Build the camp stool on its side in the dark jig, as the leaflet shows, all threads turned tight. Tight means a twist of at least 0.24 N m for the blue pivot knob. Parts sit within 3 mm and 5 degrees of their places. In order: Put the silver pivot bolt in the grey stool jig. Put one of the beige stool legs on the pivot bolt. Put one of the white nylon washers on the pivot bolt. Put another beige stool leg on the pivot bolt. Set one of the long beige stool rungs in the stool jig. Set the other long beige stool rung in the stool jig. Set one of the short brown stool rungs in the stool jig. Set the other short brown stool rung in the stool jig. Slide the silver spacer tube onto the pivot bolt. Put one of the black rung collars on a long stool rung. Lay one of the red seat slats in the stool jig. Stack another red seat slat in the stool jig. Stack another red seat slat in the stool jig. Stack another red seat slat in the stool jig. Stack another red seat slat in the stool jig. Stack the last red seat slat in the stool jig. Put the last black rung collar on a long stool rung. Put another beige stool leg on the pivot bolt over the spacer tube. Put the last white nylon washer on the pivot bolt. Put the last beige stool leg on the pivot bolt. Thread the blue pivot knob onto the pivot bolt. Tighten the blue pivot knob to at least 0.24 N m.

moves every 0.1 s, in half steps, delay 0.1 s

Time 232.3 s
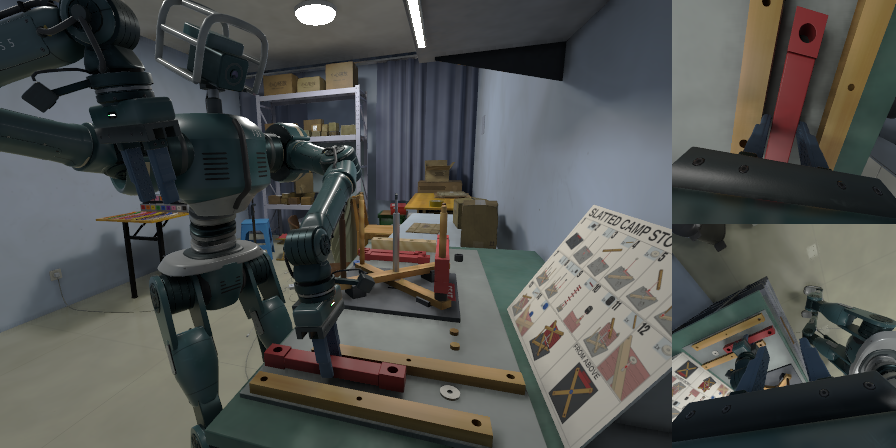C511 R439513363509598517413500549043e361480356 L496591376515599495468500405036e503505445

hold
L500500500500500500464
hold
hold
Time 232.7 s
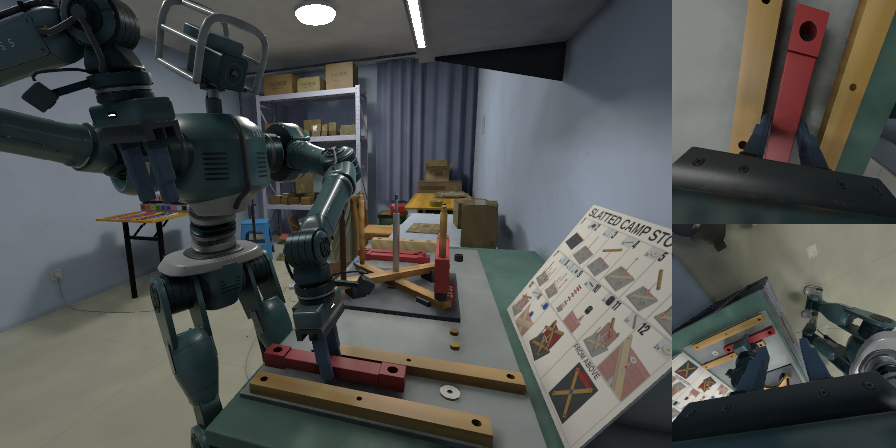C511 R439513363509598517413500549043e361480356 L496592376515599495468500405032e503505445

hold
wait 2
L500490500
L501478502
L506460505500502500500
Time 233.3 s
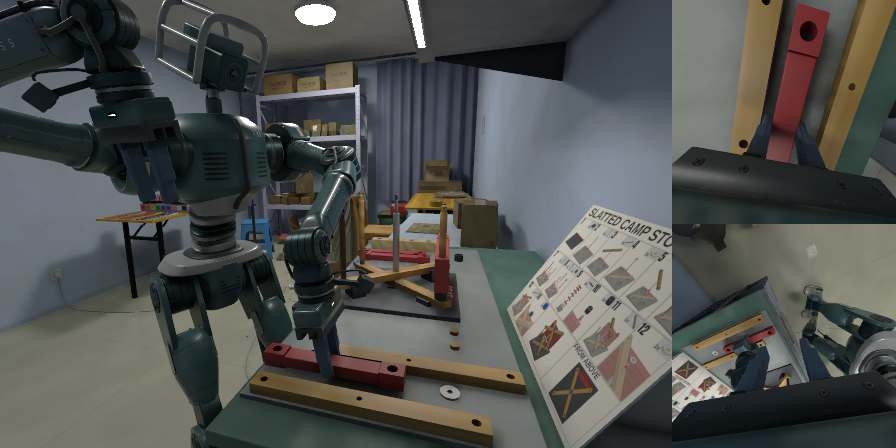C511 R439513363509598517413500549043e361480356 L496591376515599495468500405031e503505445

L510444512500508500500
L525430528500518500500
L543424546500526500500e566430549
L554424555500530500500e571430565
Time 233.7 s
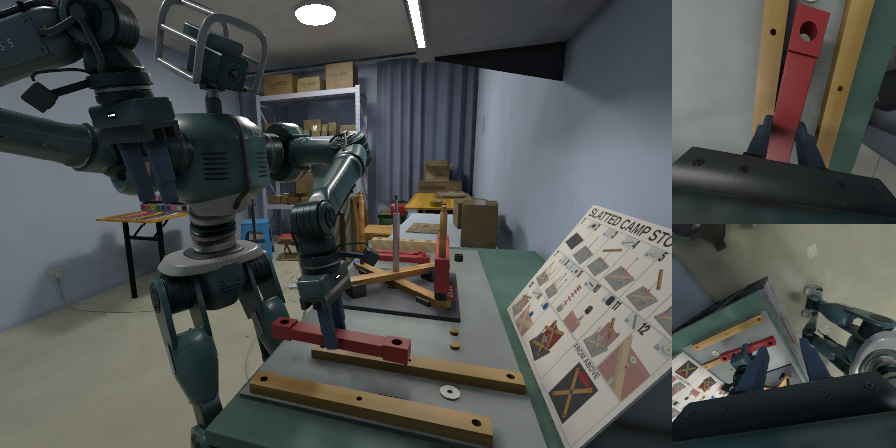C511 R439513363509598517413500549043e361480356 L500578380515599493460499408031e510496449

L555426561500534500500e566438570
L555428561502534501500e560448576
L557424560502534499500e553450580
L558426562502534499500e547456584
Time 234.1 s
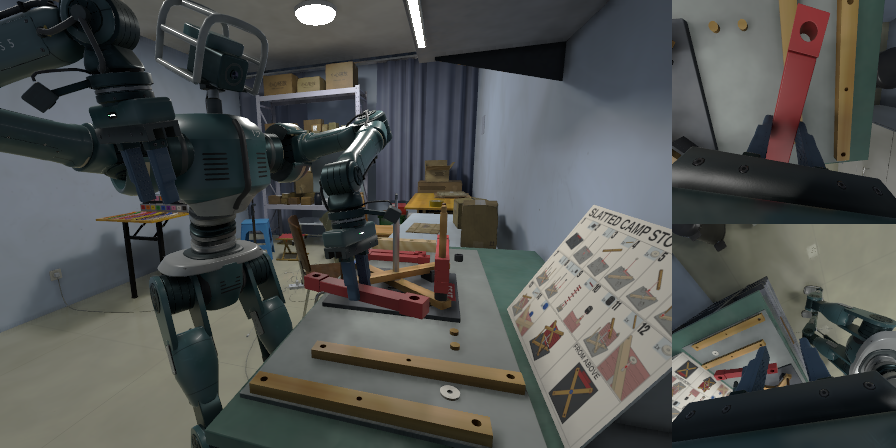C511 R439513363509598517413500549043e361480356 L511563393513599489439499421031e524483464

L556426563500536500500e539458584
L557426560500536500500e534464588
L555428561502534499500
L555428561502534499500
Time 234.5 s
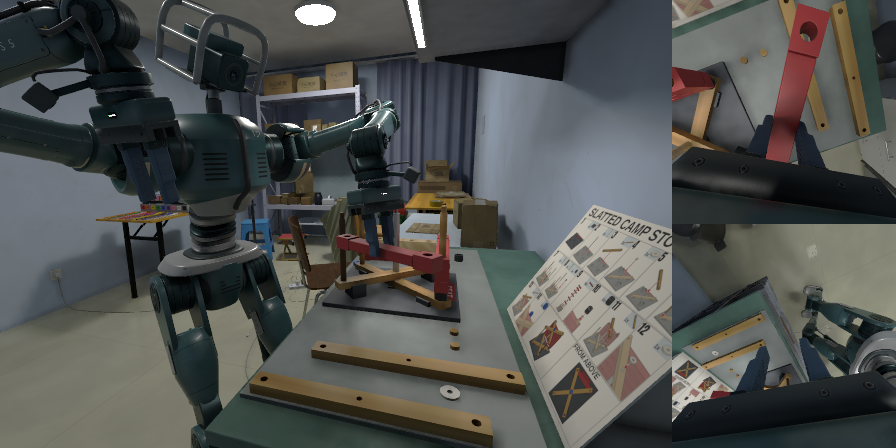C511 R439513363509598517413500549043e361480356 L524547405510599486421499439031e533474482

L555426561500534500500
L555426561501534502500
L555426561502536499500
L555430561502536499500
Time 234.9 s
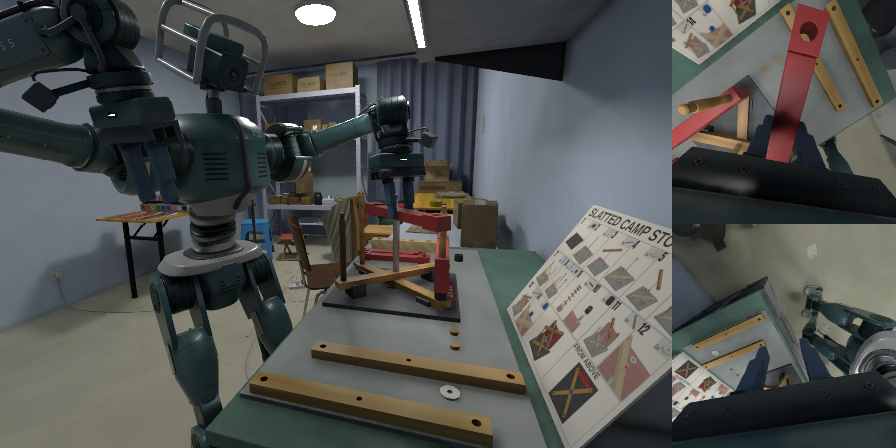C511 R439513363509598517413500549043e361480356 L536531418506599484408499461031e537470500

L558434562500536500500
L560456564500536500500
L560480564500536500500
L560500564502538499500e501514552
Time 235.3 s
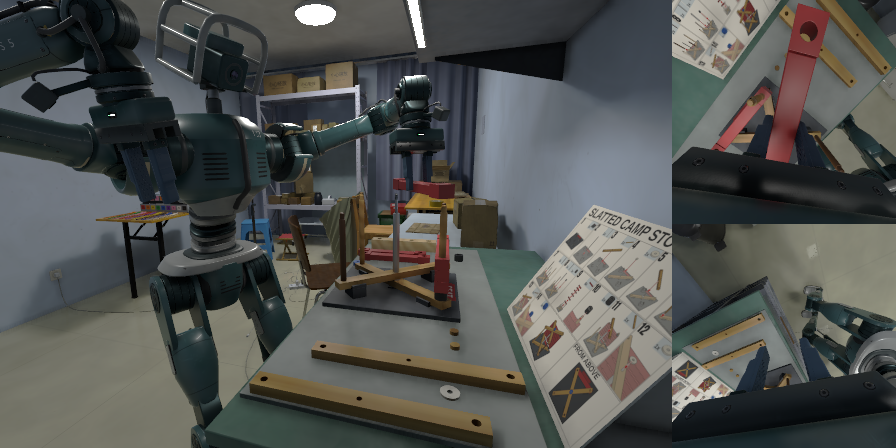C511 R439513363509598517413500549043e361480356 L548520432502599483401499486031e538470514

L561508566502538499500
L561512566500538500500
L558514562500536500500
L549514554499532498500
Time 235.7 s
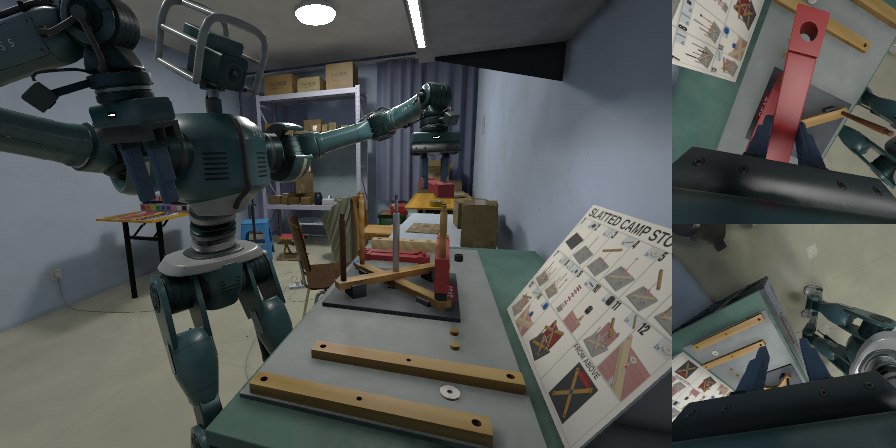C511 R439513363509598517413500549043e361480356 L561521446496599484401499514031e539474525

L540512543499524498500
L527510530500516500500
L518506518500510500500
L509502508
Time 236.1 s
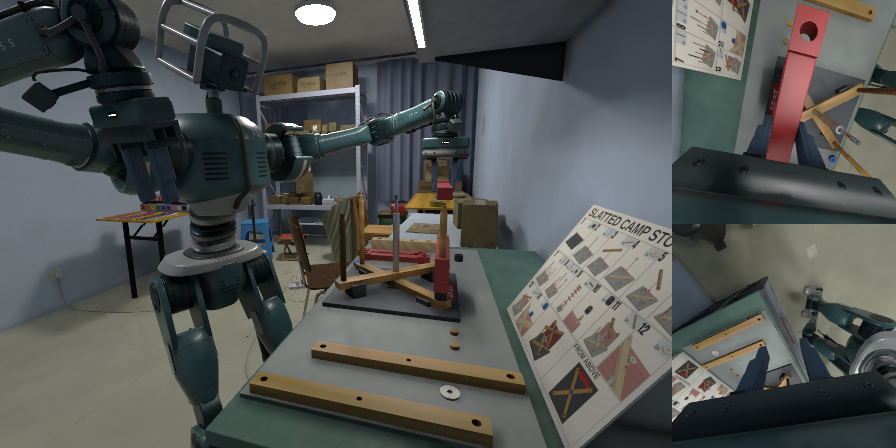C511 R439513363509598517413500549043e361480356 L568524454494599484404499529031e538478530

L501500504502502499500
hold
hold
hold
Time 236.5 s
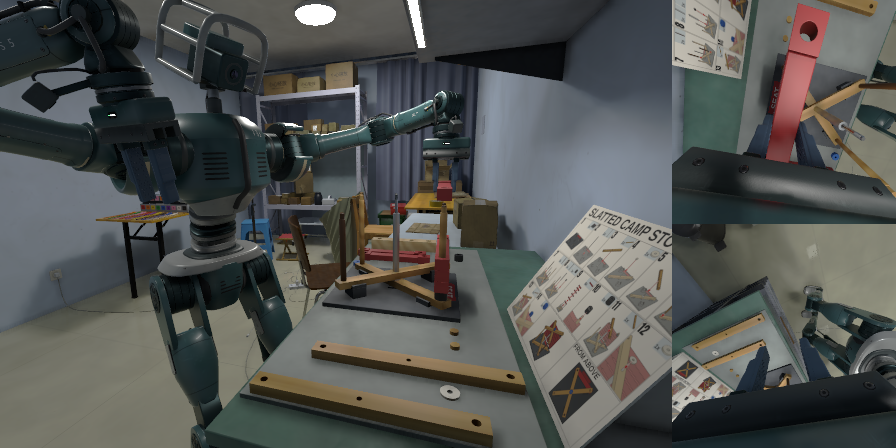C511 R439513363509598517413500549043e361480356 L569524455494599485405499531031e538478530

L499508498
L499518498
L499530498
L500534500
L501532502
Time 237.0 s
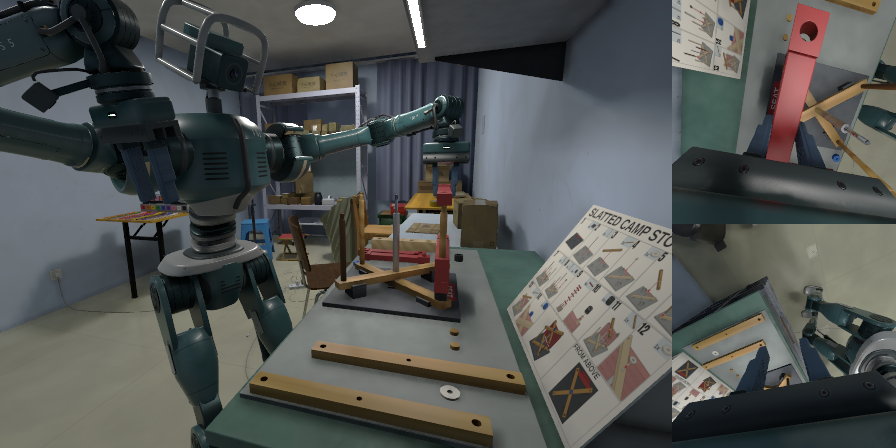C511 R439513363509598517413500549043e361480356 L569528454494599485405499531031e539479530

L500528500
L500528500
L502530499e499502502
L502526499
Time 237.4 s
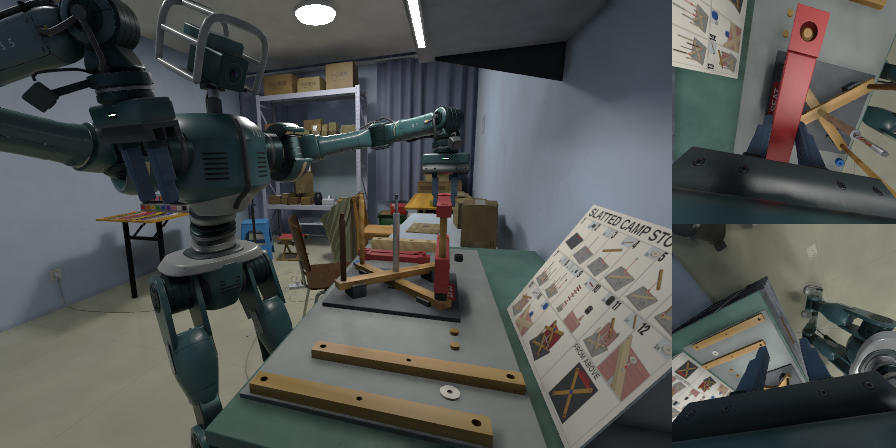C511 R439513363509598517413500549043e361480356 L569534455494599485405499531031e539482530

L499516498
hold
hold
hold
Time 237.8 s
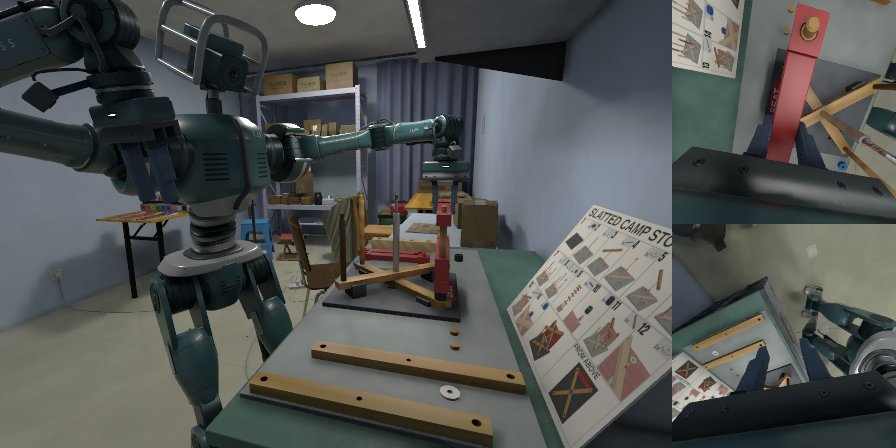C511 R439513363509598517413500549043e361480356 L569538455494599485405499531031e539482530

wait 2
L500508500
L500516500
L500532500
L500544500
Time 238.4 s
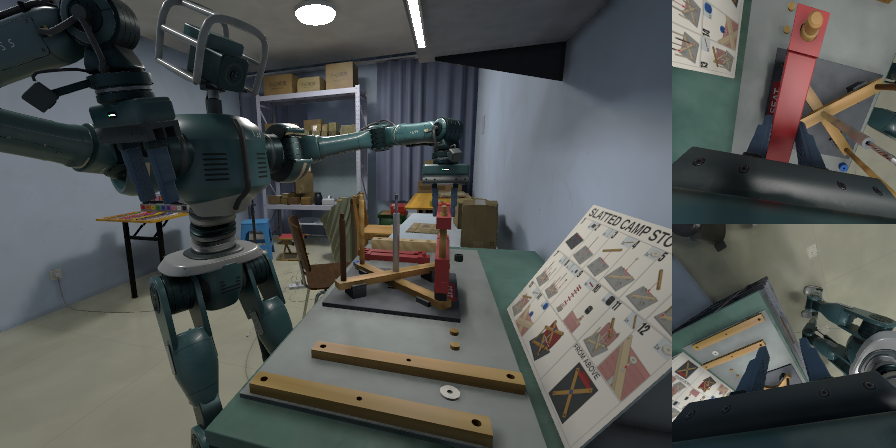C511 R439513363509598517413500549043e361480356 L569541455494599485405499531031e539483530

L500558500
L501560502
L501552502
L500536500
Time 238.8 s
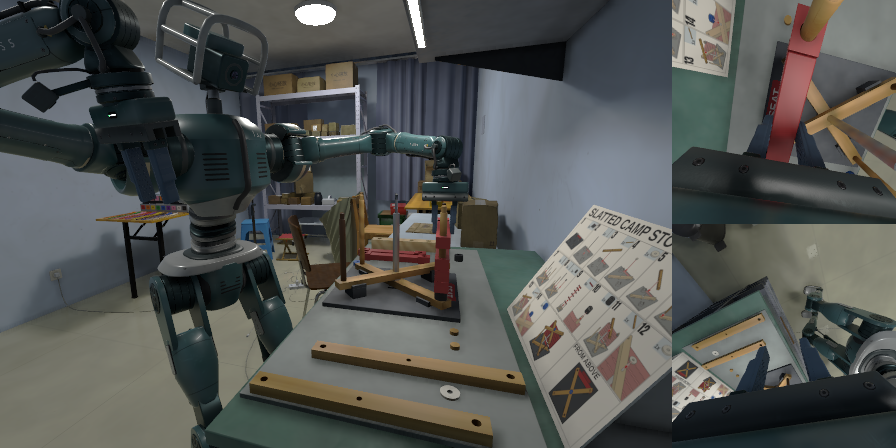C511 R439513363509598517413500549043e361480356 L569553455494599485405499531031e540486530

L499522498
L500516500
hold
L500502500498500501512
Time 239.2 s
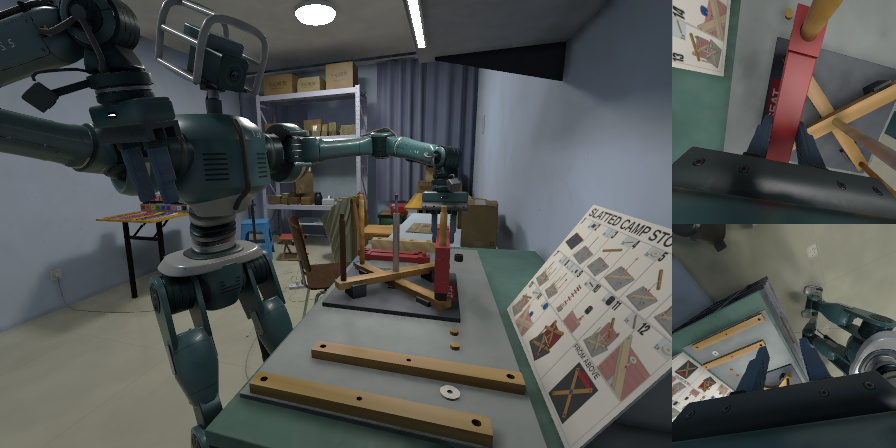C511 R439513363509598517413500549043e361480356 L569557455494599485405499531031e540489530

hold
hold
hold
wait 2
L500490500
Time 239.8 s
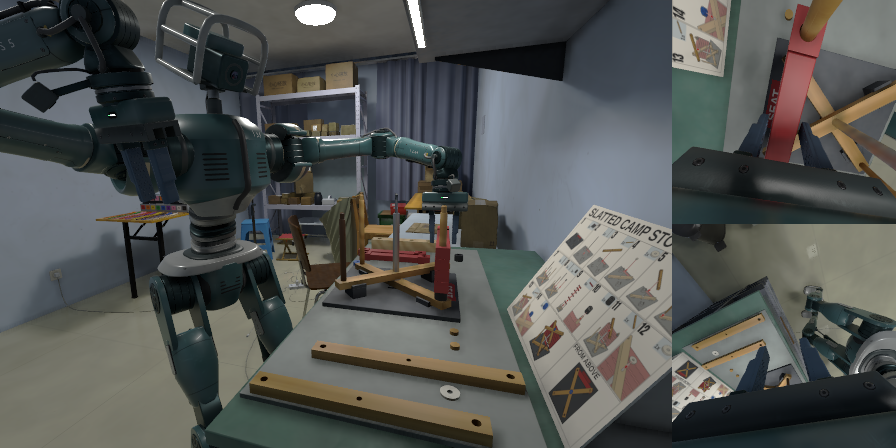C511 R439513363509598517413500549043e361480356 L569557455494599484405499531043e540489530

L498478501
L494458502
L491438505
L486416508e492472517
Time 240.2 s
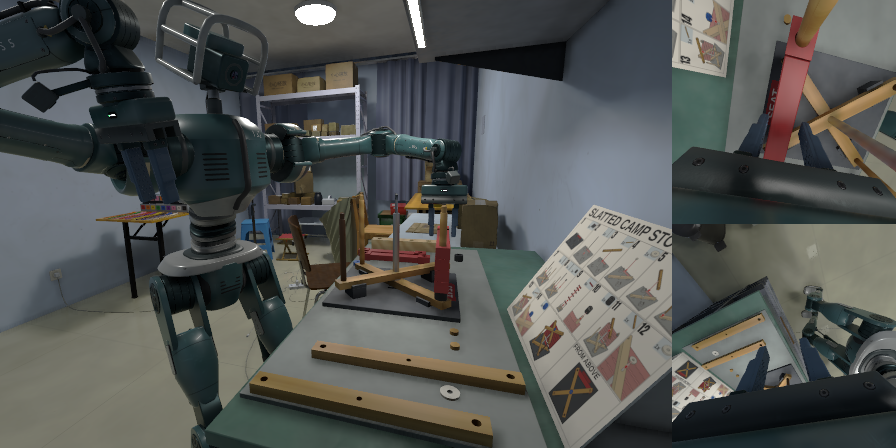C511 R439513363509598517413500549043e361480356 L568551455494599484405499531043e539487531

L480400510e490464517
L476394511
L477398513
L482410509
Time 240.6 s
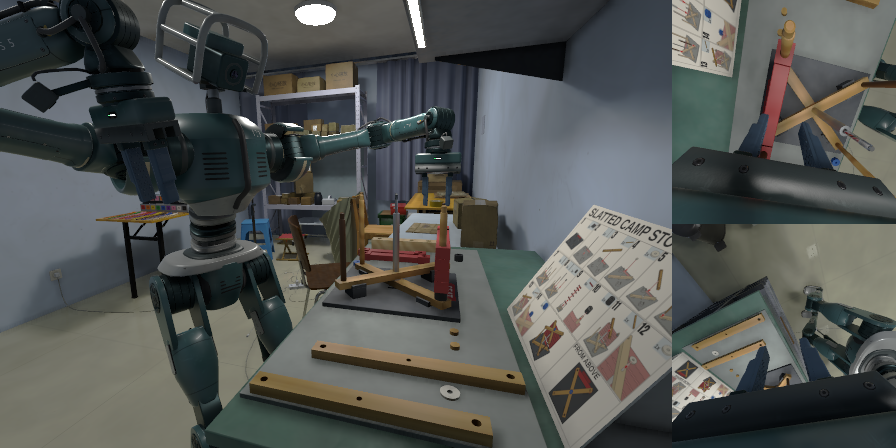C511 R439513363509598517413500549043e361480356 L564530457494599484405499531043e538481534

L485428506500500500500
L489450505
L493470504
L498486501
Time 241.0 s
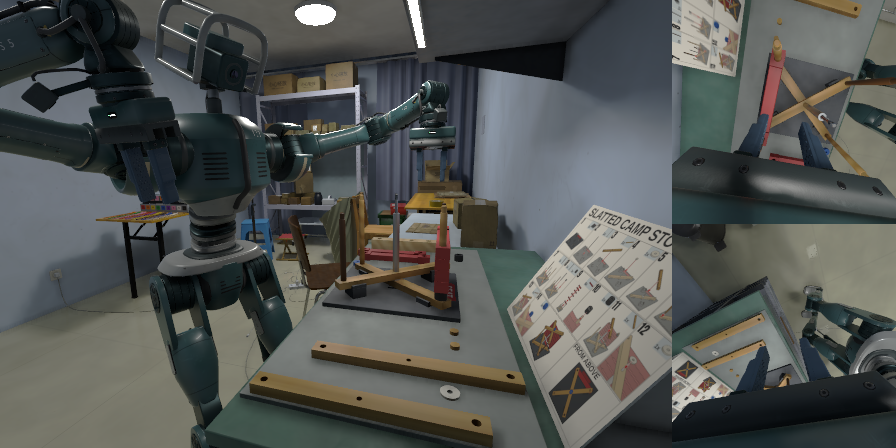C511 R439513363509598517413500549043e361480356 L561516458494598484405500531043e536477536

hold
hold
hold
B500500504
B500500515
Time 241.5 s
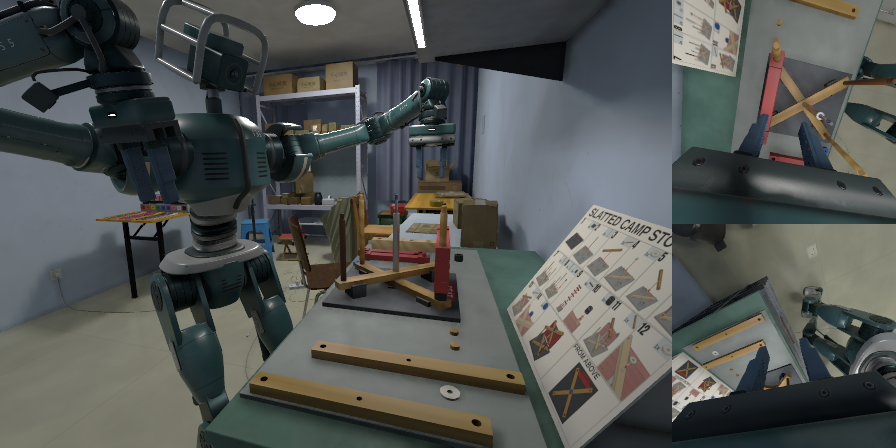C511 R439513363509598517413500549043e361480356 L561515459494598484405499531043e536477535

B500500531
B500500547
B500500559
B500500568
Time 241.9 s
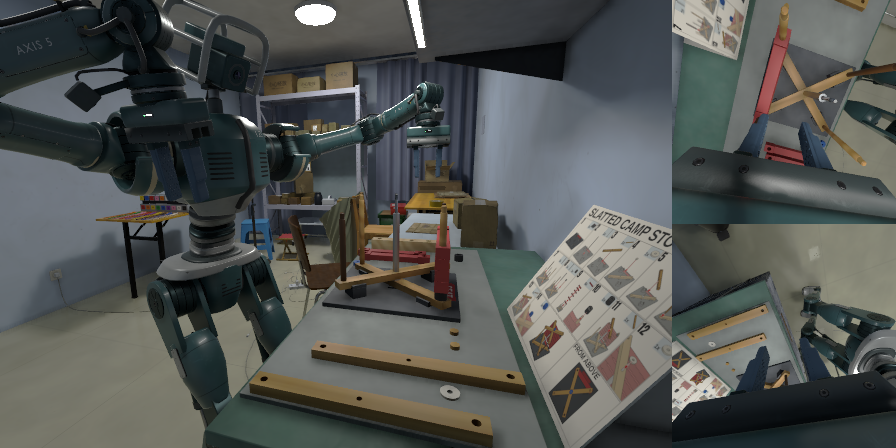C511 R450513366507598518408500540043e371480352 L562515473496599483402499521043e531477545

B500500571
B500500571
B500500566
B500500557
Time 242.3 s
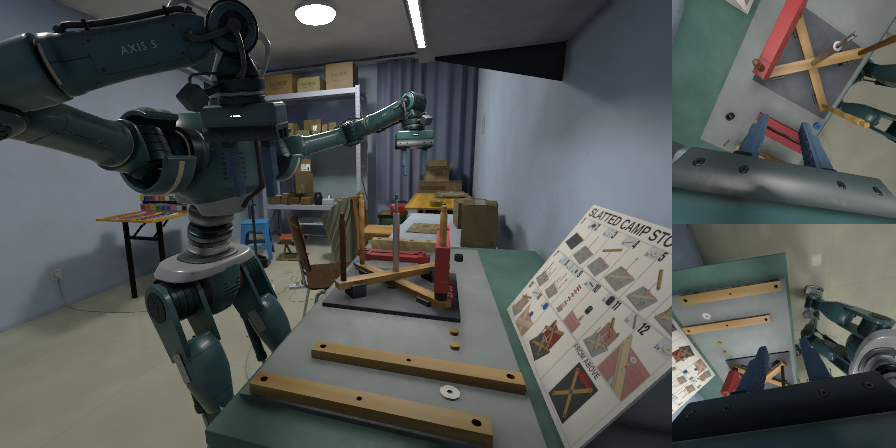C511 R473513376503598519402499520043e398480345 L560515504499598483400499500043e515477567

B500500544
B500500528
B500500512
hold
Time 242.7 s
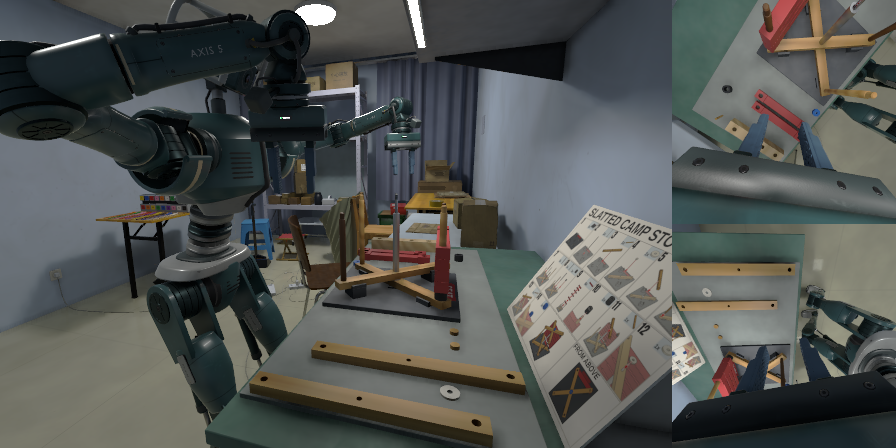C511 R484513383501598519400499508043e416480344 L556515520501598483401499489043e502477580

hold
L499496502500498500500 B500500501
L498496507500494500500
L497508511502486499500
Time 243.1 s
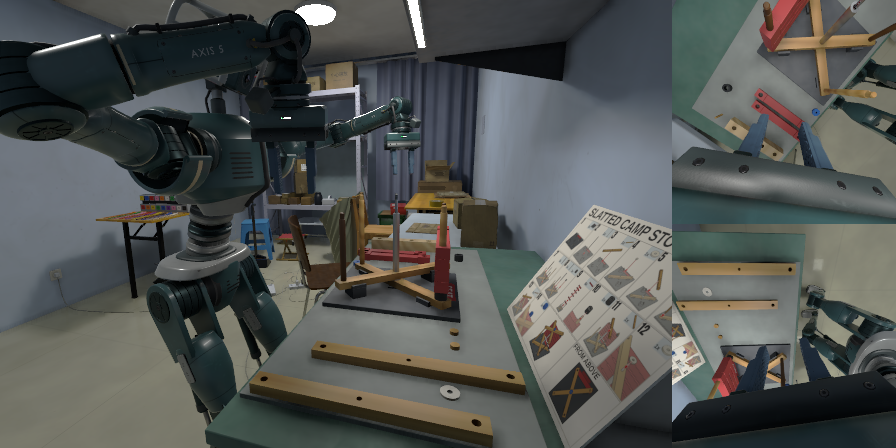C511 R484513383501598519400500508043e417480344 L556515521502598483401499488043e502477580

L494528514504480501500
L491550519504474501500
L491566526504468501500
L490576530505464503500
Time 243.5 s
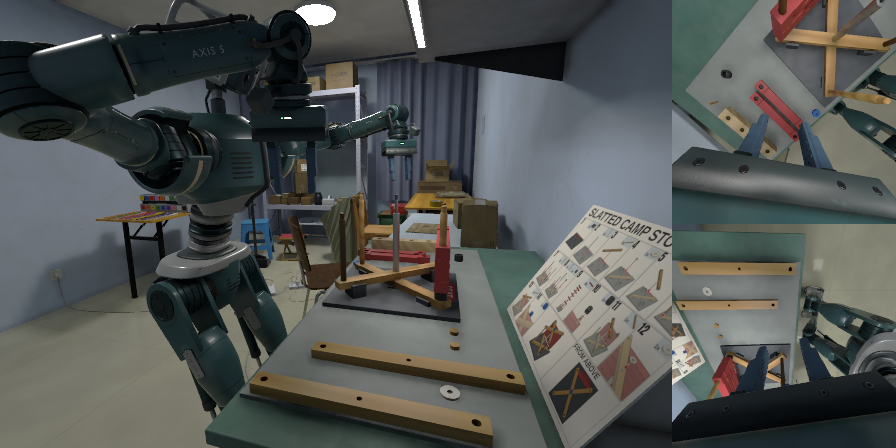C511 R484513383501598519400500508043e417480344 L555522524504599486404500472043e500479583

L488578531505464503500
L488578529505464503500
L488578529505464503493
L488580529505462503500
